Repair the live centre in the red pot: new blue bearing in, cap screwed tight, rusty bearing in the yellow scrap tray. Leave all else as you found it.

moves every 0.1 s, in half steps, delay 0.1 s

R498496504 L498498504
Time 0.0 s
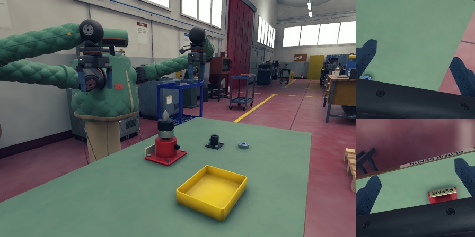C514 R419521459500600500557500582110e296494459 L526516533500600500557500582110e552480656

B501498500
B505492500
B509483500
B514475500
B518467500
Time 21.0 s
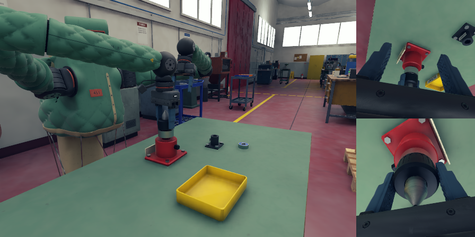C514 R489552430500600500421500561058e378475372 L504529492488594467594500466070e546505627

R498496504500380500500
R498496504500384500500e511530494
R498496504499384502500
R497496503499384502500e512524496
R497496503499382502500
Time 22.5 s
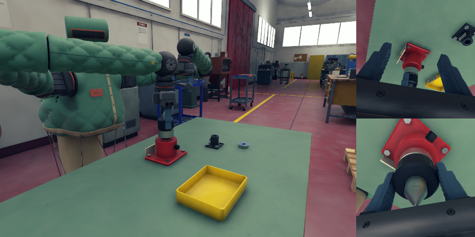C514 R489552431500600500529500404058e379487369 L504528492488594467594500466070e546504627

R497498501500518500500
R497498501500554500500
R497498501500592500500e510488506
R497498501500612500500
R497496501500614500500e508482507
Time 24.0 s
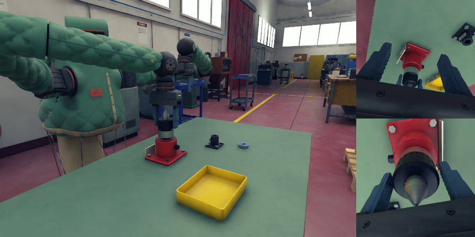C514 R489553430500600500423500564068e379473373 L504529492488594467594500466070e546505627

R497498501500618500500
R497496501500616500500e513478512
R497498501500616500500
R497496501500614500500e512476513
R498498499500616500500
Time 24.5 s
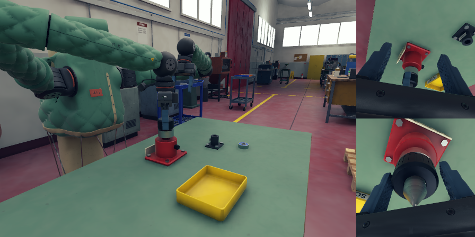C514 R489553431500600500516500599068e379467376 L504528492488594467594500466070e546505627

R498496499500618500500e513472516
R497496501500616500500
R497496501500606500480e513474516
R497498501500564500500
R498498499500512500500
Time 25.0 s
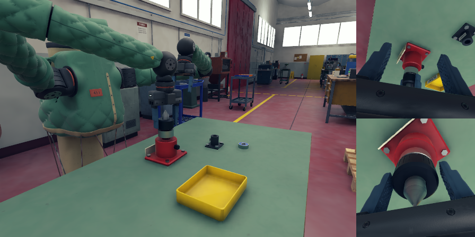C514 R489552431499600500591500540058e380459379 L504529492488594467594500466070e546505627

R500496500500450500500
R498496499501406498500e508534486
R500496500501386498500
R500494500500382500500e508538486
R499494502500384500500
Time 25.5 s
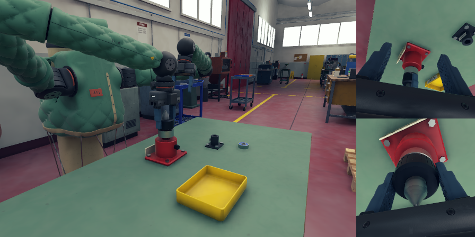C514 R489552431500600500552500586058e379465376 L504528492488594467594500466070e546505627

R499494502500382500500e509536489
R499494502500382500500e509532489
R499492502500382500500e510530491
R499492502500380500500e510532491
R499492502500382500500e510532491
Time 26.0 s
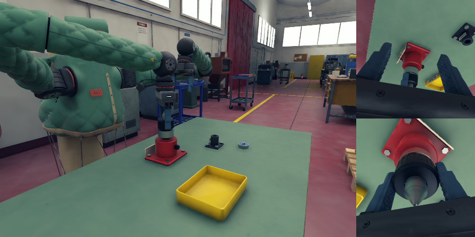C514 R489552430500600499452500588058e379472373 L504529492488594467594500466070e546505627

R499492502502382501500e510532491
R499490502502382501500e511530494
R498490504502382501500e509530493
R498490504500382500500e509530493
R498490504500380500500e512526496
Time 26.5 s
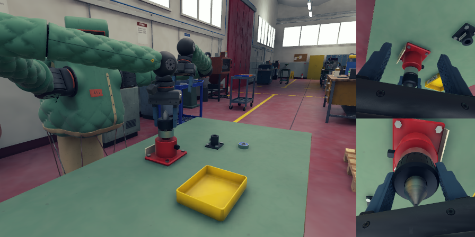C514 R489552430500600500400500503058e378479371 L504528492488594467594500466070e546504627

R498488504500382500500e512526496
R498488504500382500500e512526496
R497488503499382502500e512524496
R497488503499386502500e513520499
R497486503500384500500e512522498
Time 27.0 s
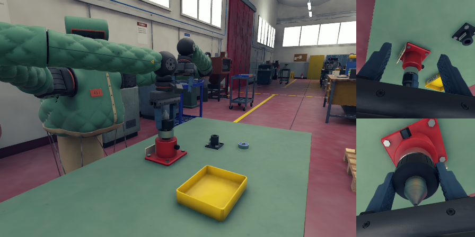C514 R489552430500600500448500415058e379484370 L504529492488594467594500466070e546504627

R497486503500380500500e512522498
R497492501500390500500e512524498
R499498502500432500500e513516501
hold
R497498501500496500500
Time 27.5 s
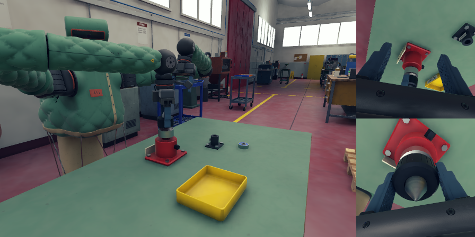C514 R489551431500600500528500404058e379487369 L504529492488594467594500466070e546505627

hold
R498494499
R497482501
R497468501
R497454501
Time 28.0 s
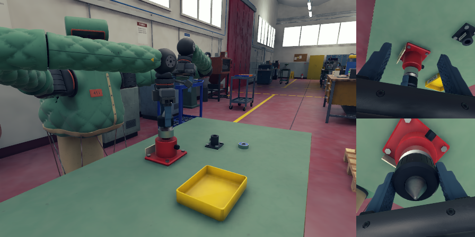C514 R489548431500600500528500404058e378486369 L504529492488594467594500466070e546505627

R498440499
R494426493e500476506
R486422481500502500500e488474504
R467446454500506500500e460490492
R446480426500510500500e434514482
